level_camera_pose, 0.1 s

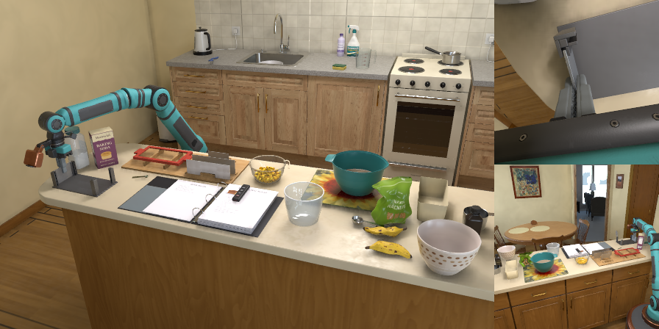R -850 883 1826, 0 100 0, 91 0 -40, 4. Base. Camera 1851, -2 44 90, 100 4 0
R288721707500600500591500460004 B500500500

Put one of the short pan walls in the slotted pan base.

R288722707500600499591500460034
